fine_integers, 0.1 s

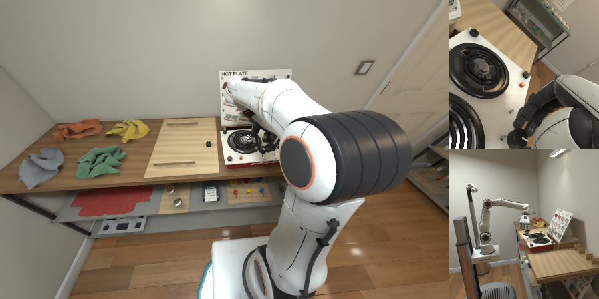R 503 -72 136, -14 2 -99, -10 -99 0, 24, tips 22 44 176, 34 90 178, 9 90 177, -14 60 80, -31 59 72. Base. Head -5 45. Camera 22 149 621, 70 -6 -71, -9 -100 0
50347,-7249,13603,-31209,1571,2281,2442,2153,4419,17625,3411,9028,17817,877,8955,17744,-1439,6005,7962,-3133,5939,7213,0,0,0,-873,7869

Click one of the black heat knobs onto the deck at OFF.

50320,-7194,13446,-31199,1707,2291,968,2309,5761,17246,3270,8210,17602,861,8353,17534,-1466,6044,7951,-3058,5904,7185,3,-1,0,-874,7839
